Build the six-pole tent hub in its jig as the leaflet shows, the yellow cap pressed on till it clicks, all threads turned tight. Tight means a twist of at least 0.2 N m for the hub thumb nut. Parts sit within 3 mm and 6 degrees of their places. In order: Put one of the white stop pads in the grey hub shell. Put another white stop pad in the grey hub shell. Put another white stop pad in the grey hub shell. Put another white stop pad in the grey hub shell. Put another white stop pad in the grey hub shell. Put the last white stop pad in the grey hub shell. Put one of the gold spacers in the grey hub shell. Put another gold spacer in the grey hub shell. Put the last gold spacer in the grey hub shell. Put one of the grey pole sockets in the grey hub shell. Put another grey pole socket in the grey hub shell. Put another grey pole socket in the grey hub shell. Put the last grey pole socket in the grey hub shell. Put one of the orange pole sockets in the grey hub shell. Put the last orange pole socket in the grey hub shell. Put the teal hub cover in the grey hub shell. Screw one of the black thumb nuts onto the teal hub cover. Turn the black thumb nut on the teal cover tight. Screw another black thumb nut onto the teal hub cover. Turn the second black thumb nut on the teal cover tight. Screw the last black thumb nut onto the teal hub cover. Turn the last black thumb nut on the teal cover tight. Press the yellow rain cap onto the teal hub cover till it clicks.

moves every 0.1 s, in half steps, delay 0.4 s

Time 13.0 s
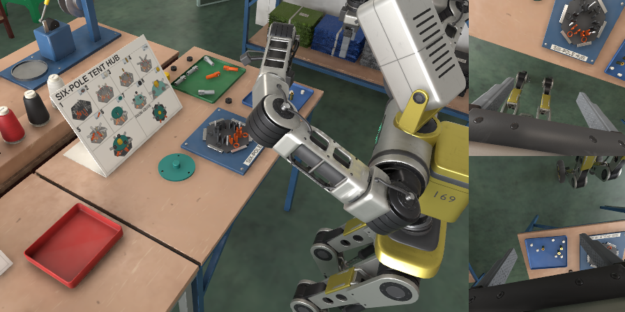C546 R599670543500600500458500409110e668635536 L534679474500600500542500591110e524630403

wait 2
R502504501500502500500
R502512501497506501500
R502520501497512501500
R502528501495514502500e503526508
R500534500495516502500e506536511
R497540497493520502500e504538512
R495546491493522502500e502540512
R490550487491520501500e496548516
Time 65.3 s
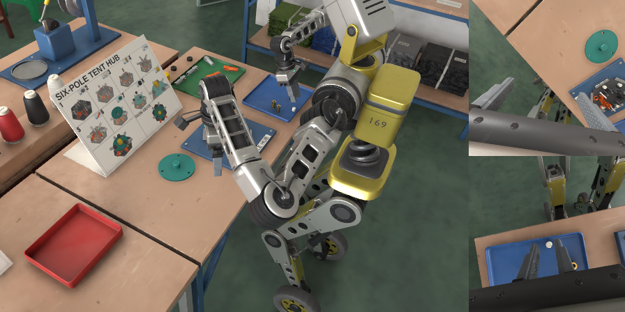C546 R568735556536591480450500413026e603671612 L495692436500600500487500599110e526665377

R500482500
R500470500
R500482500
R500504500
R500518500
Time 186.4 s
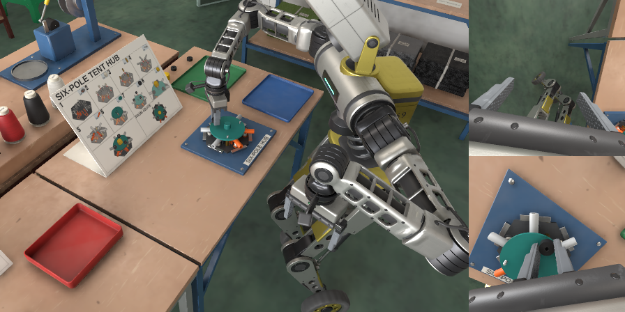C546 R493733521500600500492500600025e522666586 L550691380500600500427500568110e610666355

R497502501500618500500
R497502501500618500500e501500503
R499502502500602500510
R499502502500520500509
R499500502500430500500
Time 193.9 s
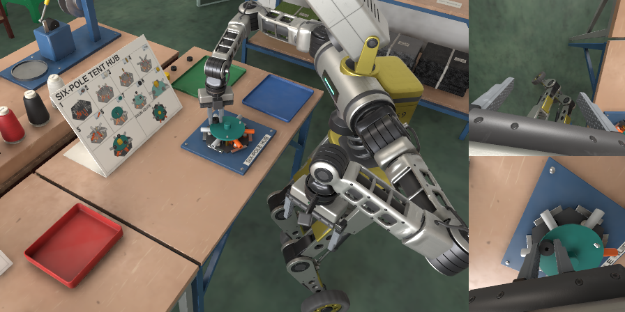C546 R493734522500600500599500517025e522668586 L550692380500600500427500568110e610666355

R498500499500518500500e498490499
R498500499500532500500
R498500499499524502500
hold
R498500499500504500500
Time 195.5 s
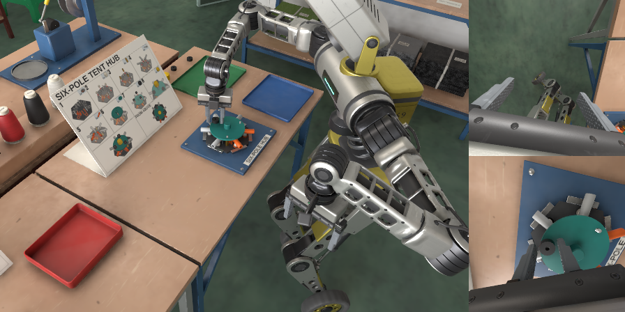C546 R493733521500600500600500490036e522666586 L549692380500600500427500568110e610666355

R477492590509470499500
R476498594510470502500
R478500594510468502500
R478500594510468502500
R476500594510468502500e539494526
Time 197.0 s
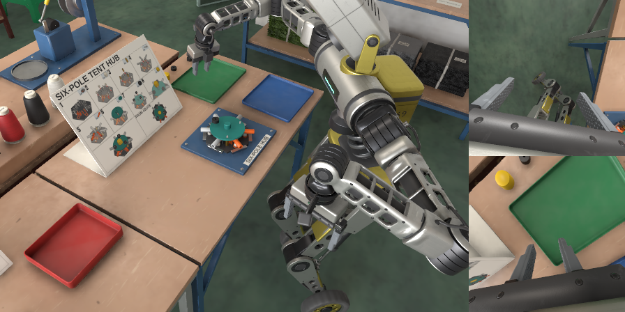C546 R475724590485597518577500564040e550663607 L550692380500600500427500568110e610665355

R475500591505468509500
R475498591507468509500
R475498591505468509500
R473500588505468509500
R475510580505470509500
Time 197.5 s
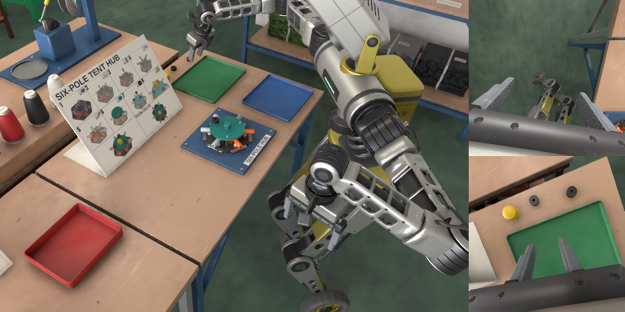C546 R469724612474595517557501582040e555663608 L550692380500600500427500568110e610665355

R481524570503476508500
R487544544502484505500
R493558517
R497550503
R500534500
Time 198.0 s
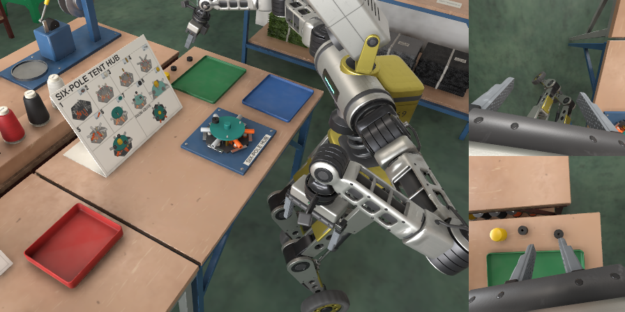C546 R462725636463592512531500595040e549665606 L550692380500600500427500568110e610665355

R503518499
R501506498
hold
hold
R500516500
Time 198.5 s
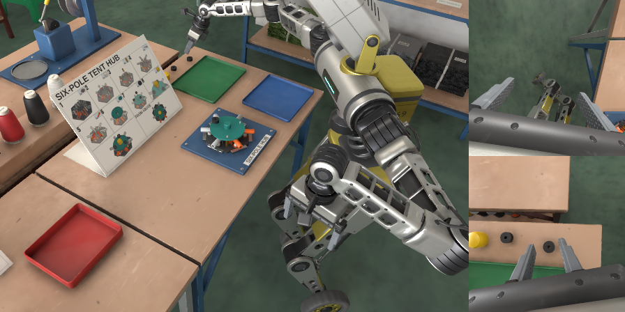C546 R461737640461591511527500596040e546668604 L550692380500600500427500568110e610665355

R501534498e491506494
R501540498500498500500e488508493
R498536499
R500528500
R500514500500500500460
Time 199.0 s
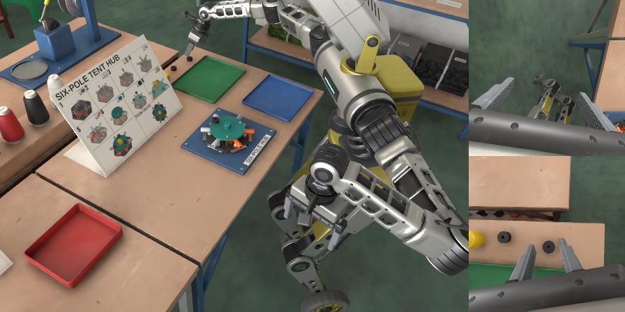C546 R461741640461591511527500596040e545669604 L550692380500600500427500568110e610665355

R500504500
hold
hold
R500498500
R500482500
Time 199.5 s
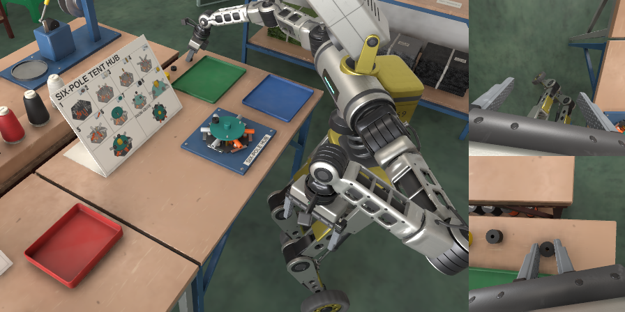C546 R461746640461591510526500597025e542671602 L550692380500600500427500568110e610665355

R500462500
R500434500
R501416498500498500500
R505412483500488500500
R508422462500472500500
R514452437500450500500
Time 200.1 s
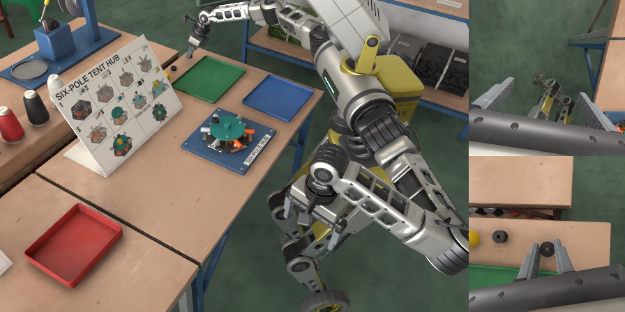C546 R461738640461591511526500597025e545668604 L549692380500600500427500568110e610665355

R521484414498434499500
R526498403498426499500
R527502401498424499500
R527502401498424499500
R528502402498424499500
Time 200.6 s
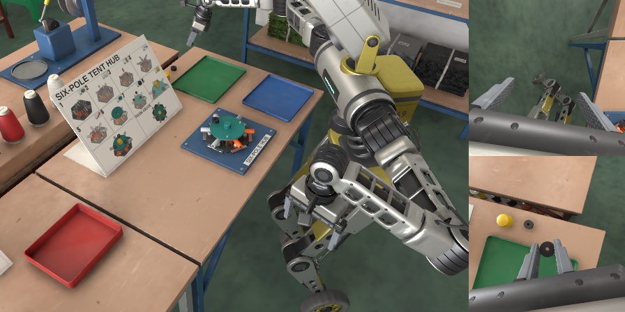C546 R464722627459591497491500600025e555664608 L550692380500600500427500568110e610665355

R530502402498422499500
R529500404498424499500
R529500404498424499500
R531502405500424500500
R532502407500424500500
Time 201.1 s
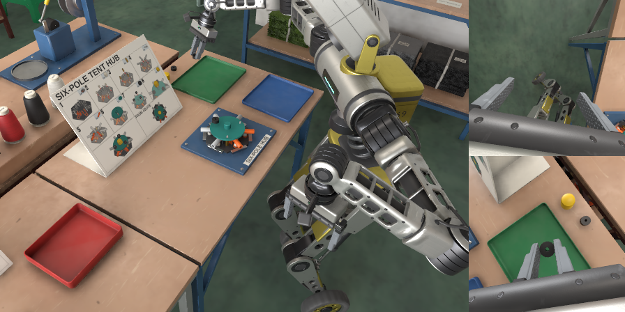C546 R472722600472591471428500569025e559663609 L550692380500600500427500568110e610665355

R534500410498424499500
R534500410498426499500e460496486 Le498500499
R531500411500426500500
R531498411500426500500
R532502414501426498500
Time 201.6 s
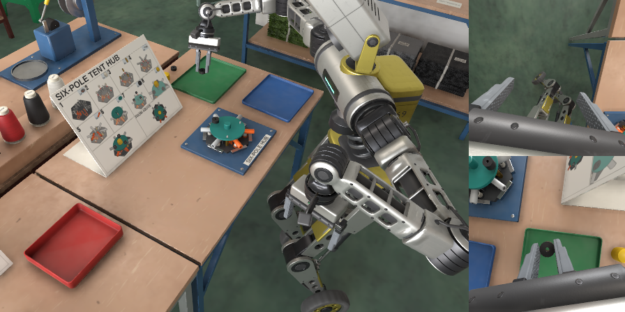C546 R481722575498591459400500504025e553664608 L550692380500600500427500568110e610665355

R531500416500424500500
R530500415500424500500e439498463
R529500417500426500500e437494458
R529500417500426500500
R528500419500426500500
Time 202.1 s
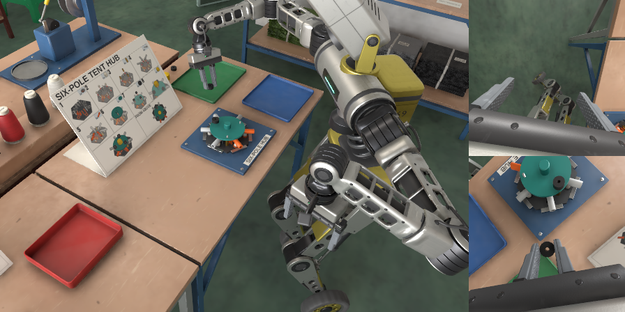C546 R490722551526591468422500437025e540664601 L549692380500600500427500568110e610665355

R526498418498426499500
R526500418498426499500
R524500417500426500500e438494417
R524500419500426500500
R522502423500428500500
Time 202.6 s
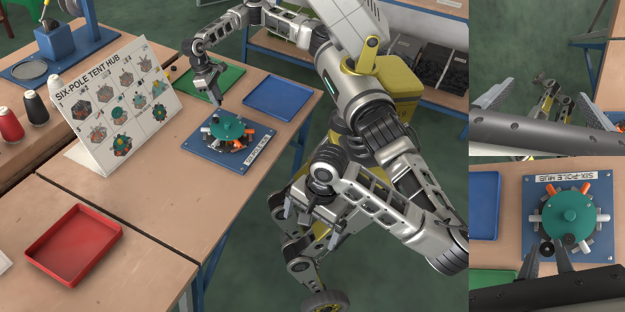C546 R498722528540591493483500401025e522664586 L549691380500600500427500568110e610666355

R518518434500442500500
R511532451500456500500
R507534473500476500500
R504528491499492502500
R500516500
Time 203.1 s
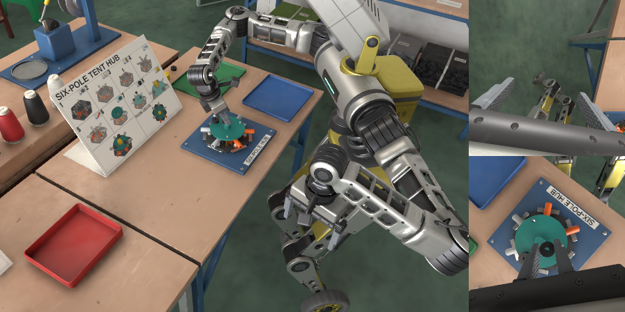C546 R504724507536591520548500412025e508664563 L550692380500600500427500568110e610666355

R499506502498500499500
hold
hold
R500504500502502501500
R500508500
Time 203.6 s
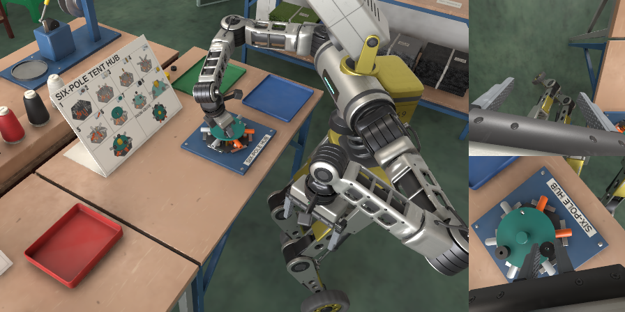C546 R505730503533591523557500418025e507667559 L550692380500600500427500568110e610666355

R500510500
R500510500
hold
hold
R500502500500500500511
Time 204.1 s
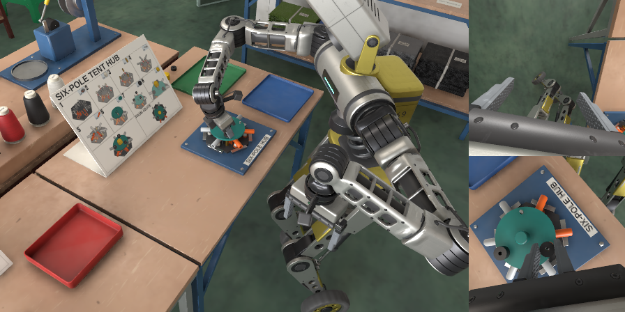C546 R505731503534591524557500418025e507668558 L550692380500600500427500568110e610666355

hold
hold
hold
R498498499
R498486499
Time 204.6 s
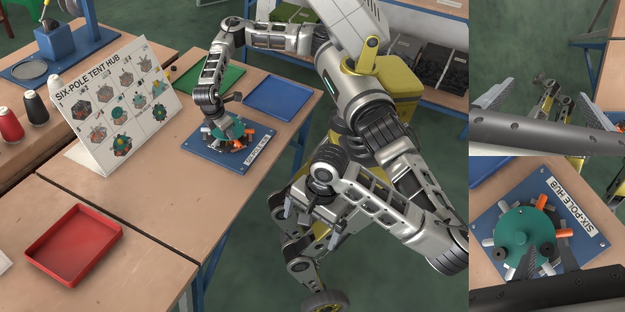C546 R505732503534591524557500418036e507668558 L549692380500600500427500568110e610666355

R500472500
R500470500495496507500
R500476500490488515500
R498486499486484520500
R498496499484484519500
R498502499481482520500
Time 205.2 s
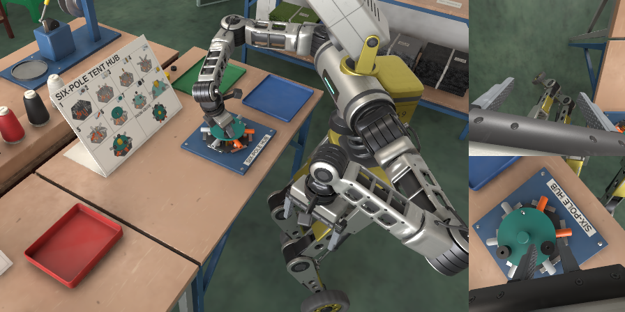C546 R505727503531592523558500418036e507666559 L549692380500600500427500568110e610666355

R498504499481482520500
R499504497482484519500
R499504497483484517500
R498502499487488512500
R500502500491494505500
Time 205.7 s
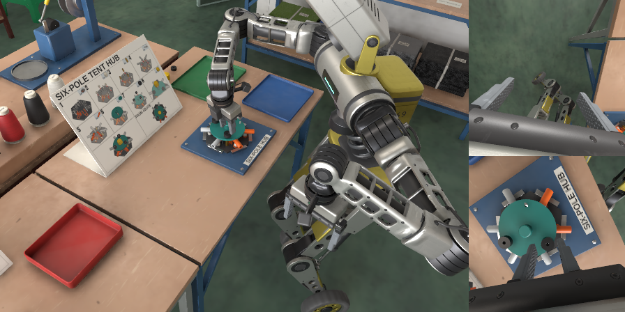C546 R504726503510599510570500429036e510664568 L550692380500600500427500568110e610666355

R501502498497498503500
hold
R500500500
hold
hold
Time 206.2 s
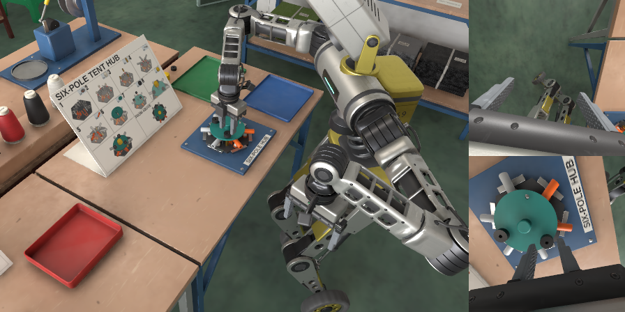C546 R504727503500600500576500435036e513665574 L549692380500600500427500568110e610666355

R498506499
R498514499498500499500
R500520500
R501520503e501502503
R502518501
R498514499
R500510500
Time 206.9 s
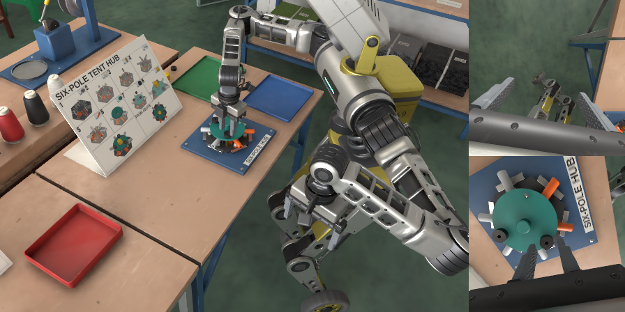C546 R504729502500600500576500435036e513667574 L549692380500600500427500568110e610666355

hold
hold
R500500500500500500464
hold
hold
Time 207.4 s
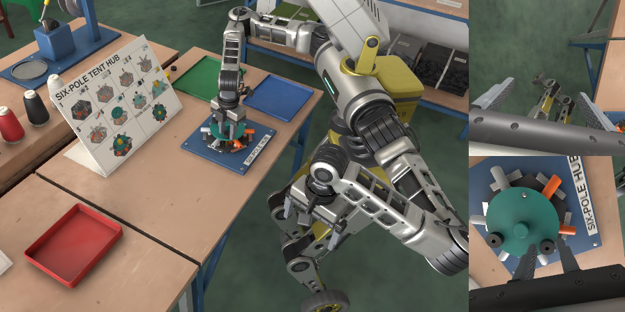C546 R504732503500600500576500435036e513667574 L549692380500600500427500568110e610666355

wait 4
R500502500
hold
hold
R500502500500546500500
R500502500500592500500
R500502500500608500500
R500502500500610500500
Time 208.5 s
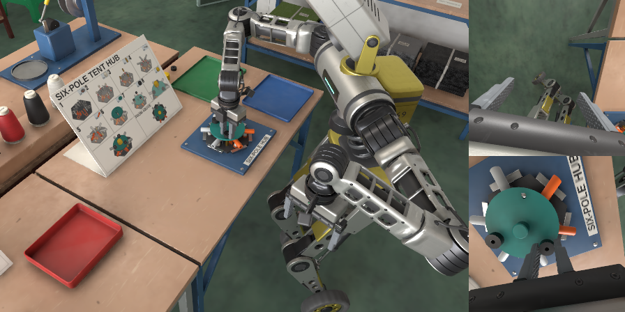C546 R504732503500600500576500435025e513667574 L550692380500600500427500568110e610666355

R500502500500612500500
R500502500500610500500e500500500
R500502500500610500500
R500502500500610500500
R500502500498610499500
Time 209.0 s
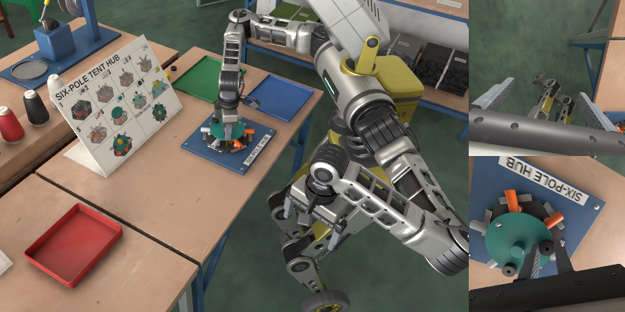C546 R504733503500600500491500400025e514670574 L550692380500600500427500568110e610666355

R500502500500610500500
R498502499500610500500
R498502499500610500500
R498502499500610500500e500502500
R498502499500610500500
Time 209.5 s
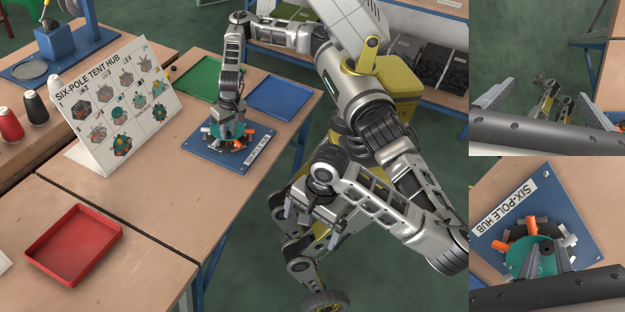C546 R504733503500600500410500457025e514671574 L550692380500600500427500568110e610666355

R498502499500610500500
R498502499500610500500
R498502499500610500500
R498502499500610500500
R498502499500610500500
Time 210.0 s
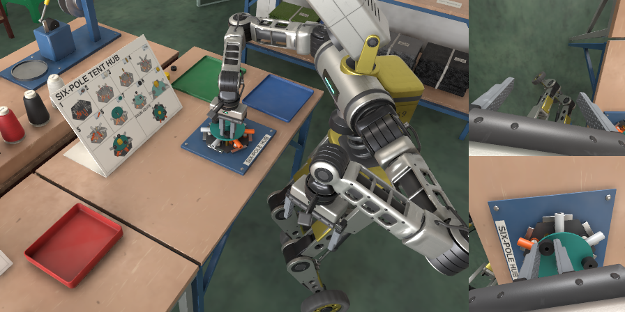C546 R504733503500600500417500556025e514673574 L550692380500600500427500568110e610666355

R498502499500610500500
R498502499500610500500e500502500
R498502499500610500500
R498502499500610500500
R500502500500610500500
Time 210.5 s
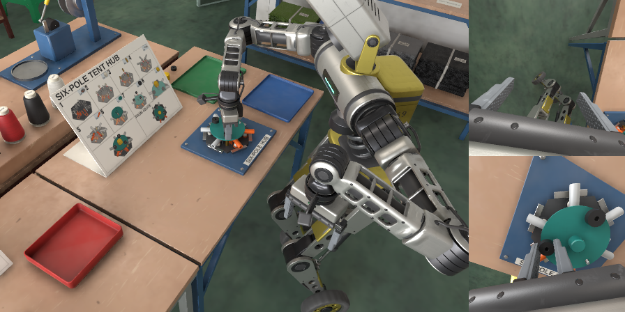C546 R504733503500600500506500600025e515676574 L550692380500600500427500568110e610666355

R500502500500610500500
R500502500500594500510
R500502500500514500500
R498500499500430500500
R498498499500390500500
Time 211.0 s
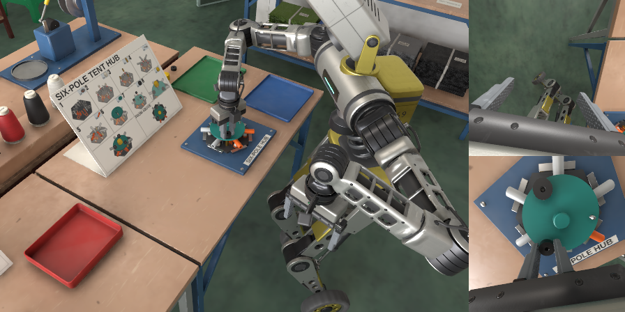C546 R504733503500600500589500545025e515679574 L550692380500600500427500568110e610666355

R500500500500382500500e496484499
R500500500500382500500
R500500500500382500500
R500500500500382500500
R500500500500382500500
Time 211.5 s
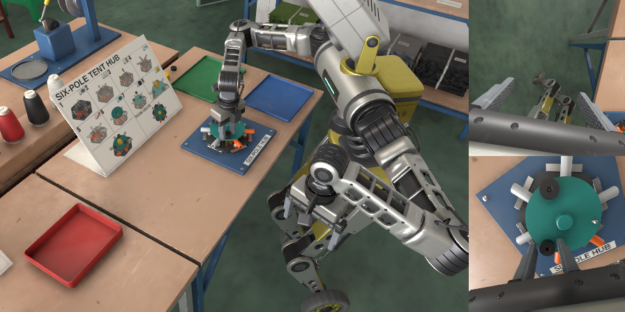C546 R504733503500600500555500584035e515677574 L549691380500600500427500568110e610666355

R500500500500382500500
R500500500500382500500e497484501
R500500500498382499500
R500500500498382499500
R500500500500382500500
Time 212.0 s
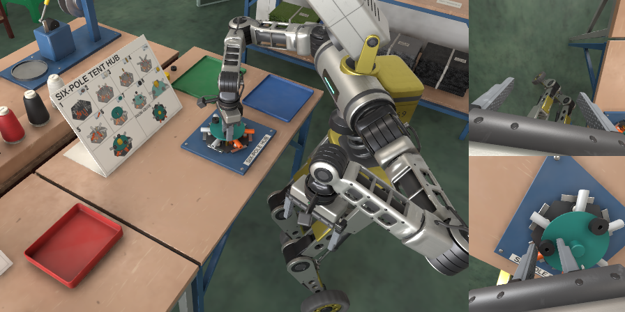C546 R504733503500600501449499586035e514675574 L550692380500600500427500568110e610666355

R500500500500382500500
R500500500500382500500
R500500500500382500500e499486504
R500500500500382500500
R500498500500382500500
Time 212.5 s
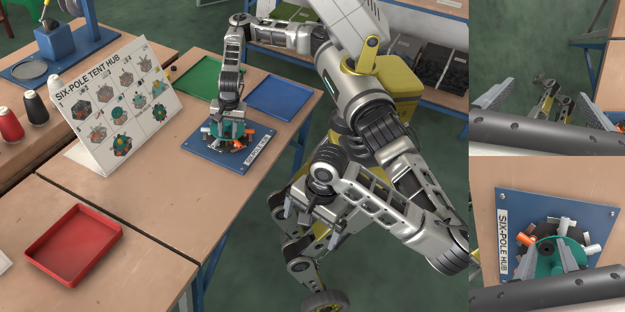C546 R504733503500600500402500481035e514672574 L550692380500600500427500568110e610666355

R500500500500382500500
R500500500500382500500
R500500500500382500500
R500500500500382500500e498488499
R500500500500382500500
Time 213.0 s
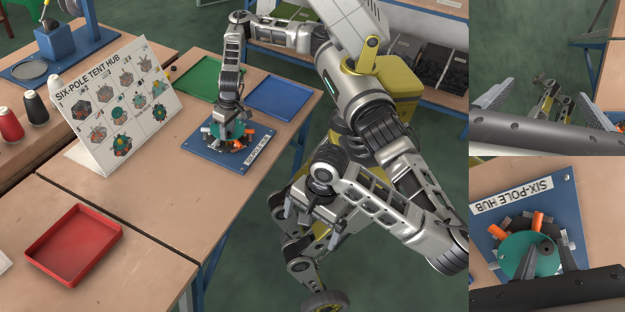C546 R504733503500600500474500403035e514670574 L550692380500600500427500568110e610666355

R500500500500382500500
R500500500500382500500
R500500500500390500500
R500500500500432500500
R500500500500476500500
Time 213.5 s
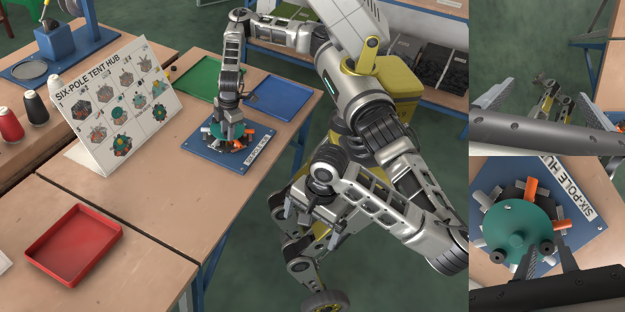C546 R504733503500600500567500426035e513668574 L549692380500600500427500568110e610666355

hold
hold
R500500500500550500465e499494497
R500500500500600500500
R500500500500618500500
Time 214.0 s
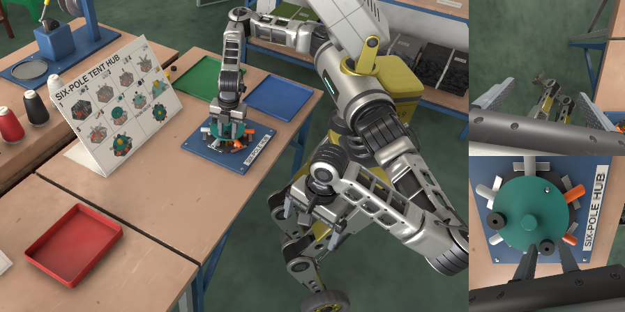C546 R504733503500600500596500471035e513667574 L549692380500600500427500568110e610666355

R500500500500618500500
R500500500500618500500
R500500500500618500500
R500500500500618500500
R500500500500618500500e501504503
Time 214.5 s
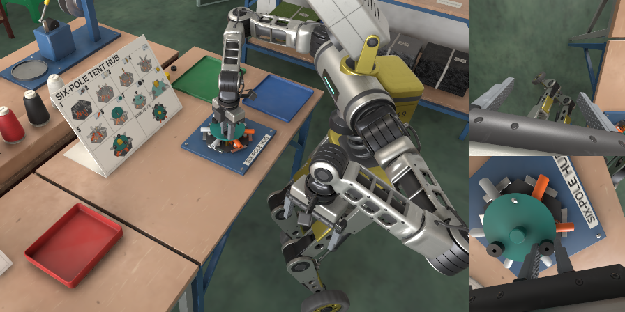C546 R504733503500600500544500410025e513668574 L549692380500600500427500568110e610666355

R500500500500618500500
R500500500500620500500
R500500500500620500500
R500500500500618500500
R500500500500618500500e501504503
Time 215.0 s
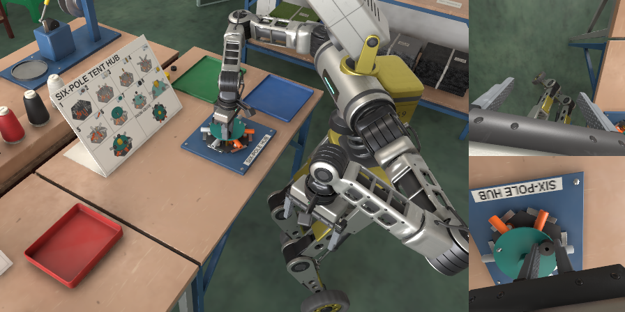C546 R504733503500600500439500421025e514670574 L550692380500600500427500568110e610666355

R498500499500618500500
R498500499500618500500
R498500499500618500500
R498500499500618500500
R498500499499618502500e502506501
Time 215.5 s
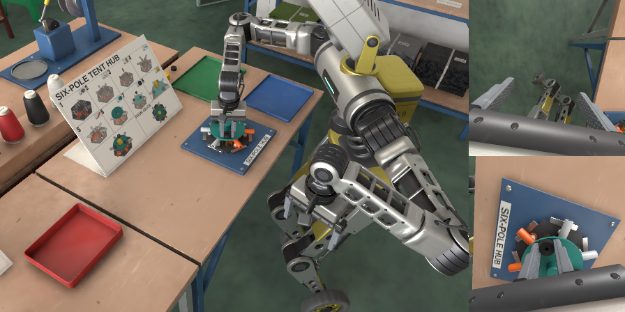C546 R504733503500600500402500520025e514672574 L550692380500600500427500568110e610666355

R498500499499618502500
R498500499500618500500
R498500499500620500500
R498500499500620500500e501508498
R498500499500618500500
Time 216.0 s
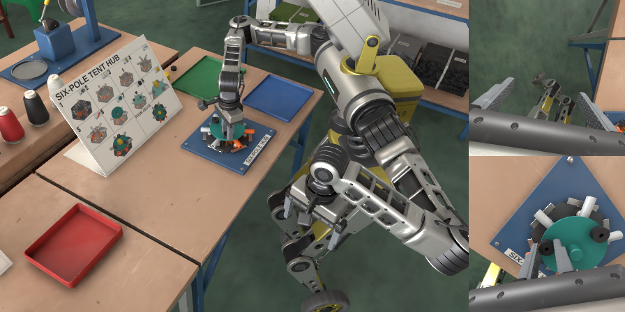C546 R504733503500600500486500599025e515675574 L550691380500600500427500568110e610666355

R498502499500618500500
R500502500500618500500
R500502500500602500510
R500500500500520500500e499498497
R500500500500430500500
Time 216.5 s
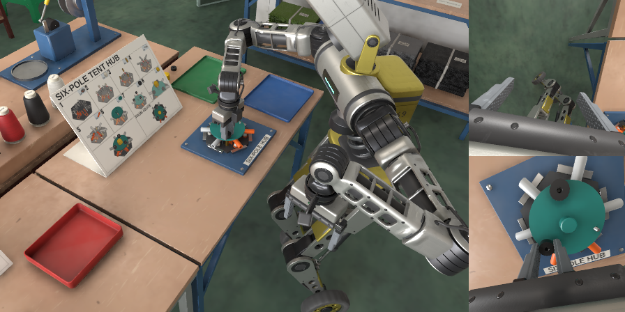C546 R504733503500600500576500565025e515678574 L550692380500600500427500568110e610666355

R500500500500390500500
R500500500500382500500
R500500500500382500500
R500500500500382500500e497486501
R500500500500382500500
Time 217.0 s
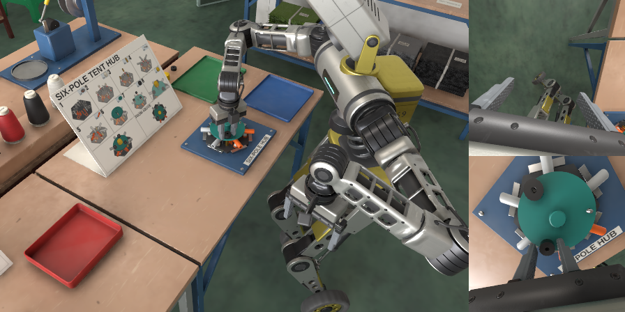C546 R504733503500600500573500569035e515678574 L550692380500600500427500568110e610666355

R500500500500382500500
R500500500500382500500
R500500500500382500500e497484501
R500500500500382500500
R500500500500382500500
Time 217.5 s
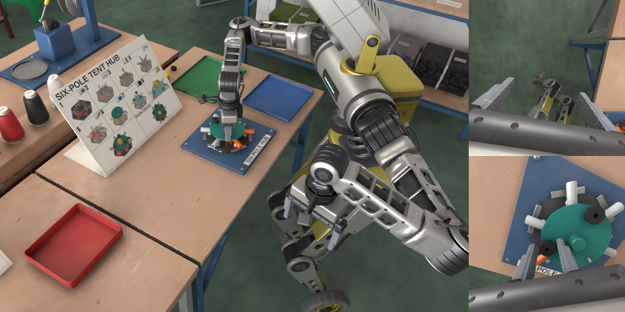C546 R504733503500600500470500596035e515675574 L549692380500600500427500568110e610666355

R500500500498382499500
R500500500498382499500
R500500500500382500500
R500500500500382500500
R500500500500382500500e497484501
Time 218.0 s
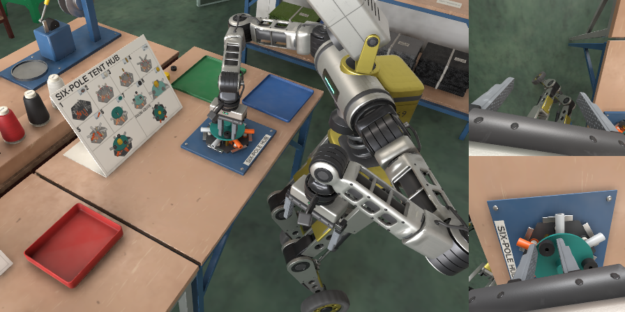C546 R504733503500600500401500515035e514673574 L550692380500600500427500568110e610666355

R500500500500382500500
R500498500500382500500
R500500500500382500500
R500500500500382500500
R500500500500382500500
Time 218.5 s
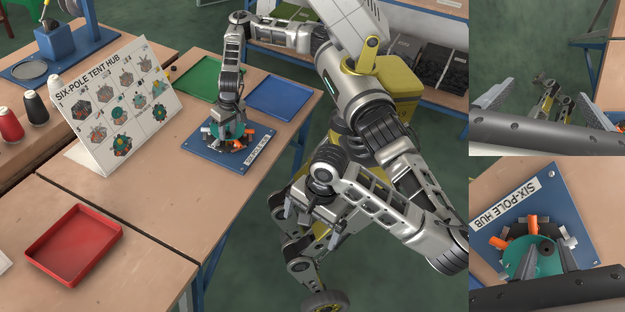C546 R504733503500600500443500418035e514670574 L550692380500600500427500568110e610666355

R500500500500382500500
R500500500500382500500e498488499
R500500500500382500500
R500500500500392500500
R500500500500432500500
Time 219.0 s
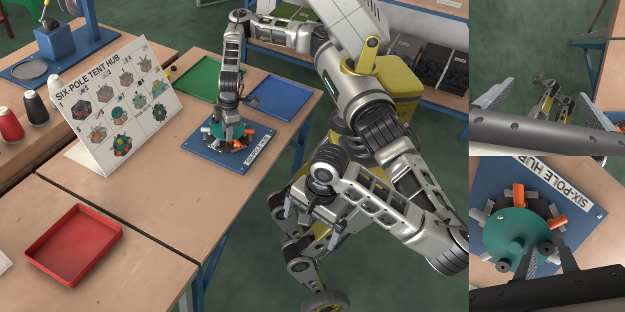C546 R504733503500600500549500413035e513669574 L549692380500600500427500568110e610666355

hold
R500500500500496500500
hold
hold
R500500500500550500465
